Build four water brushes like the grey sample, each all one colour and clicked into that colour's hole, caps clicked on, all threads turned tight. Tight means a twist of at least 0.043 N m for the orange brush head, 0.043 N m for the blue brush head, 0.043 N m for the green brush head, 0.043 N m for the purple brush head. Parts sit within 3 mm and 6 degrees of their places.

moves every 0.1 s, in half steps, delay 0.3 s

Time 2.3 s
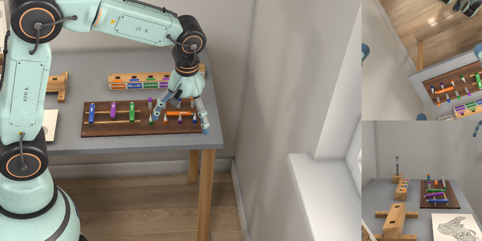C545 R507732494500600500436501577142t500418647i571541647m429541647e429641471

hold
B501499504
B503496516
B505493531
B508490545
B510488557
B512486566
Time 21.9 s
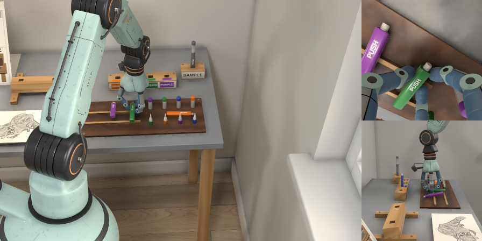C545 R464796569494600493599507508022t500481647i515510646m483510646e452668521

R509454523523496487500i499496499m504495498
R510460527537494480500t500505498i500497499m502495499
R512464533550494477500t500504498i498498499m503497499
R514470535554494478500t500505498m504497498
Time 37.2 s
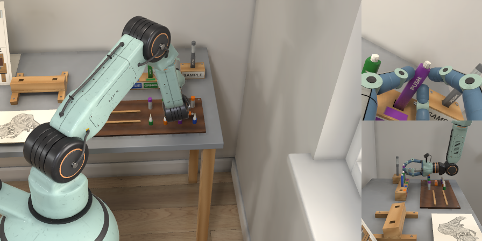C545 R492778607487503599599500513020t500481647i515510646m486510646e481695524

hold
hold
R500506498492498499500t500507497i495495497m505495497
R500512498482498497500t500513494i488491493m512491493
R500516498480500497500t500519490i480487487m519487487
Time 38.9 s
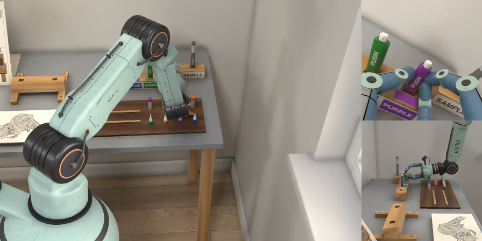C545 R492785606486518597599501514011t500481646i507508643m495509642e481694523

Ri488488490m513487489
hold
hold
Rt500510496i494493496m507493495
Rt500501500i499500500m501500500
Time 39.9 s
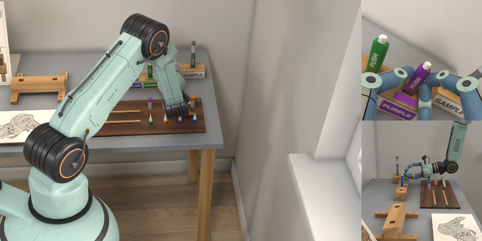C545 R492785606486519597599500514015t500479647i507510643m493510643e480692523

R500498500
R500496498
R500492496
R501484488
R504472474
R509466460494504498500t500501500i502500500m498501500
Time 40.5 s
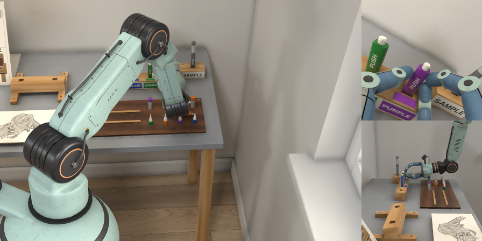C545 R492784606487519597599500514016t500478646i508510643m492510643e480692523

R515466455484510493500i506500502m494501502
R519476455475516488500t500500501i508501503m492500503
R521488457467522486500i507501503m493500503
R521498457461524485500t500499500i505501502m495500502
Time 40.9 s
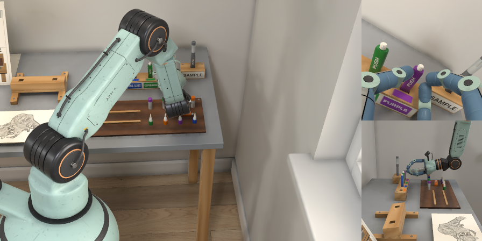C545 R494779601488521597599500512016t500479646i509510643m491510643e480685519

R519502459457524483500i503500501
R519504461455522485500
R519504461455522487500m499500500
R519504461455522491500
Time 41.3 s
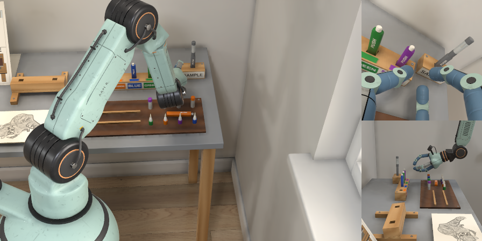C545 R499776591505542591600491498024t500479647i516511646m484511646e472670511

R519504463452522495500m499500500
R518504465454520501500
R520504465458520505500
R524502466459520509500
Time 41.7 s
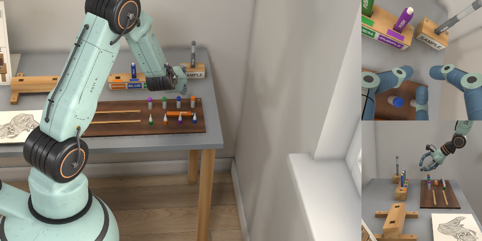C545 R503778582524567570597479487026t500478646i518510646m482511646e463660506

R524504466459522515500
R524504464462522524500
R527506460464522530500
R527508460468522530500
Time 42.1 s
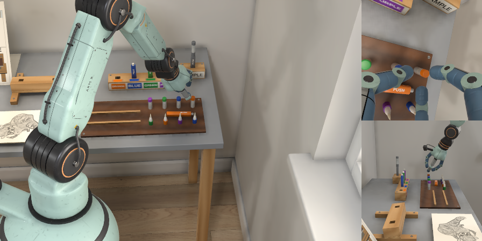C545 R508779573531586541595476480027t500478646i518510646m481511646e459657504

R527510460474520530500
R524512464480518529500
R520516471486514523500
R513516479491508515500
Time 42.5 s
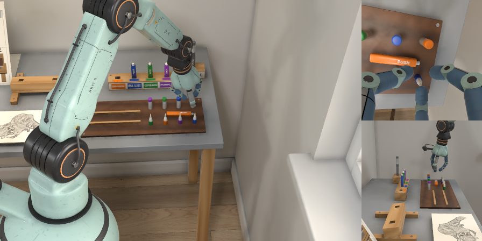C545 R513781563517598513594488469027t500478646i518510646m481511646e463660506

R507510488
hold
hold
R498516502
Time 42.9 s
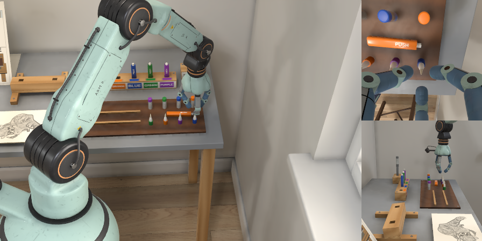C545 R517784556500600501592500460027t500478646i518510646m481511646e471666507

R498534504
R500544502
R500546502500502500500
R500540500
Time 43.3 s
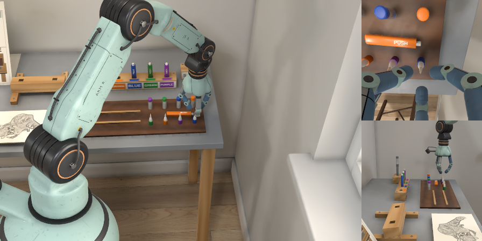C545 R517786556500600500592500460027t500478646i518510646m481511646e472667508

R500532500
R500518500
hold
hold
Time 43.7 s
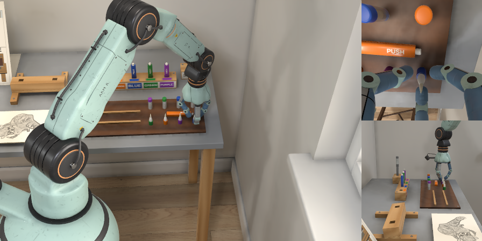C545 R517795556499600500591501459027t500478646i518510646m481511646e475672511

hold
Rt500504500i496498500m504498500
hold
Rt500504500m504498500
Rt500504500i496498500m504498500
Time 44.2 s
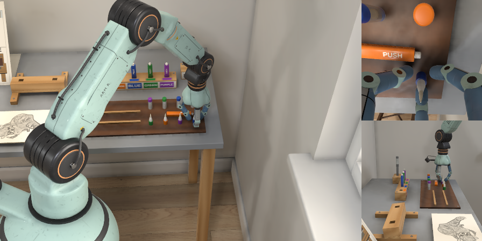C545 R517797556500600500591500460027t500478646i518510646m481511646e475673512

Rt500504500i496498500m504498500
Rt500504500i496498500m504497500
Rt500504500i496497500m504497500
Rt500499500i496497500m500499500
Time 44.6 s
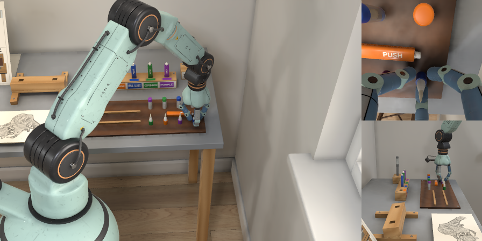C545 R517797556500600500591500460018t500483646i514508646m486509646e475673512

Rt500504498i495497497m506496497
Rt500509495i489494492m512493492
Ri490494493
hold
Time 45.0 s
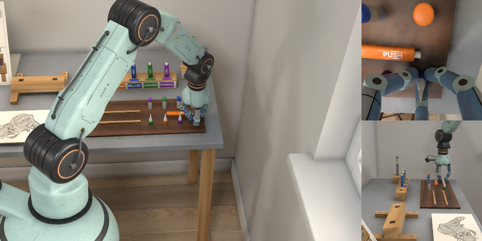C545 R517797556500600500591500460012t500485647i511506647m487507647e475673512

Ri492494495m511494494
hold
Rm510494494
hold
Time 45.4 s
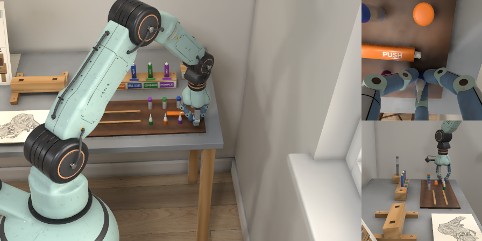C545 R517797556500600500591500460009t500486646i509506645m489506646e475673512

hold
R500476500500490500500
R498452502500478500500
R491436507500450500500
R483430515500422500500
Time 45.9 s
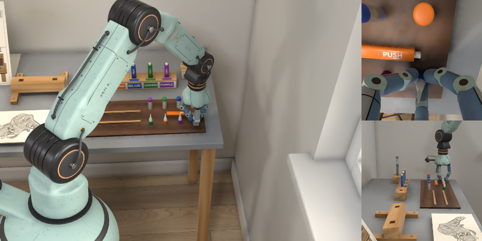C545 R517797556500600500592501460009t500486646i510506645m489506646e475673512

R472438526500402500500t500509496i491493495m511493494
R462452536500392500500t500511495i490492494m512492493
R457470541500390500500t500512494i488491492m514491492
R455480543500390500500t500513493i487491491m514491491
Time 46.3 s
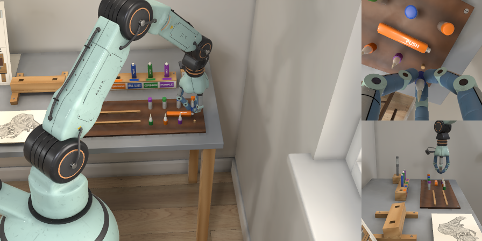C545 R514783558500600500600500505009t500486646i510506645m489506646e470666509

R455488541500390500500
R457490539500390500500i487491492
R459490539500390502500
R459490537500390502500
